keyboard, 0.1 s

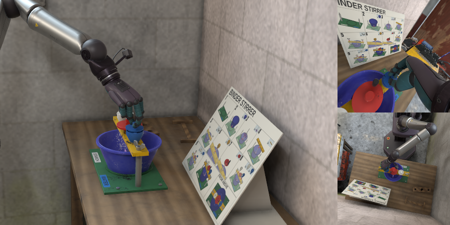R -77 558 1552, 17 98 15, 72 -2 -70, 5, tips 15 35 124, 24 54 126, 6 56 126, -10 43 56, -22 42 51. Base. Camera 746, 1 32 95, 100 -4 0

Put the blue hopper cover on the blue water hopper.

> f2 x5
